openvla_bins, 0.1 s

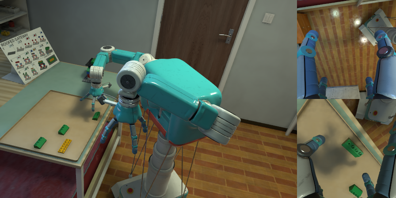R -314 29 1421, -13 82 56, -11 54 -83, 106, tips 0 -60 123, 96 0 109, 0 60 123, -93 0 111. L -75 114 758, -14 83 55, -47 -54 70, 126, tips 0 73 123, 73 0 123, 0 -73 123, -73 0 123. Base. Camera 1702, 14 -82 -55

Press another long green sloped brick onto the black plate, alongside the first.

129 132 126 128 128 128 215 128 128 128 128 128 128 128 128 128 128 128 128 128 128 128 128 128 128 255 128 128 128 128 128 128 128 128 128 128 128 128 128 128 128
